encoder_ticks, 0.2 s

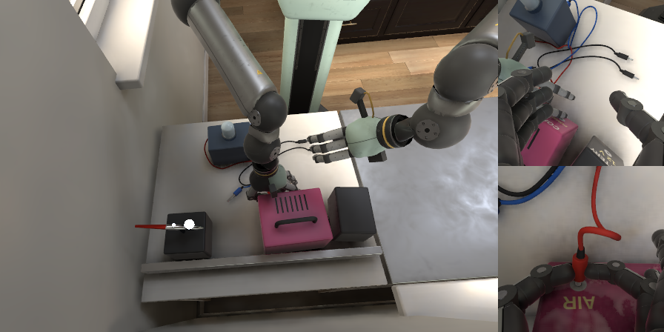R joints 100 12 -118 63 -62 20 31, 675 -91 795, 8 11 -99, -41 91 7, 7, tips 0 -15 129, 23 78 145, 0 10 130, -23 78 145. L joints 105 22 -105 68 -69 53 91, 587 30 955, -30 -57 -77, -63 72 -29, 60, tips 0 40 145, 23 -38 146, 0 -38 147, -23 -38 147. Torso joints 620. Base. Camera 939 -75 1470, -46 -12 -88, -15 99 -6
3183,2184,702,2767,1343,2274,2405,7,0,-15,129,23,78,145,0,10,130,-23,78,145,3241,2297,858,2816,1267,2654,3082,60,0,40,145,23,-38,146,0,-38,147,-23,-38,147,620,0,0,2048

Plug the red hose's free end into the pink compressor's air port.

3183,2183,702,2768,1343,2274,2404,0,0,-1,120,23,77,145,0,-12,115,-23,78,145,3241,2298,859,2817,1267,2653,3082,60,0,40,145,23,-37,146,0,-38,147,-23,-38,147,620,0,0,2048
